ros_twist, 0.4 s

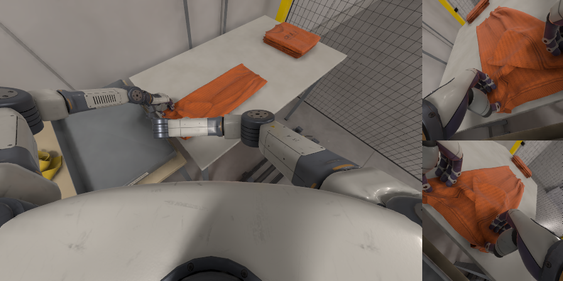R 477 122 842, 2 -2 -100, 82 -58 3, 32, tips 15 23 124, 21 71 125, 4 71 125, -13 71 122, -27 73 109. L 610 242 842, 1 -2 -100, -73 69 -2, 32, tips 15 -23 124, 21 -70 125, 4 -71 125, -13 -71 122, -28 -73 109. Base. Head 0 63. Camera 113 0 1463, 45 0 -89, 0 -100 0

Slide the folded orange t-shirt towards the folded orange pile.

right_twist: {linear: {x: -0.001, y: 0.000, z: -0.008}, angular: {x: 0.00, y: 0.00, z: 0.00}}
right_gripper: {position: 0.032}
right_thumb: {thumb_x: 0.000, thumb_y: 0.000, thumb_z: 0.000}
right_index: {index_x: 0.000, index_y: 0.000, index_z: 0.000}
right_middle: {middle_x: 0.000, middle_y: 0.000, middle_z: 0.000}
right_ring: {ring_x: 0.000, ring_y: 0.000, ring_z: 0.000}
right_little: {little_x: 0.000, little_y: 0.000, little_z: 0.000}
left_twist: {linear: {x: 0.000, y: 0.000, z: -0.008}, angular: {x: 0.00, y: 0.00, z: 0.00}}
left_gripper: {position: 0.032}
left_thumb: {thumb_x: 0.000, thumb_y: 0.000, thumb_z: 0.000}
left_index: {index_x: 0.000, index_y: 0.000, index_z: 0.000}
left_middle: {middle_x: 0.000, middle_y: 0.000, middle_z: 0.000}
left_ring: {ring_x: 0.000, ring_y: 0.000, ring_z: 0.000}
left_little: {little_x: 0.000, little_y: 0.000, little_z: 0.000}
cmd_vel: {linear: {x: 0.000, y: 0.000}, angular: {z: 0.000}}
head: {pan: 0.00, tilt: 0.00}
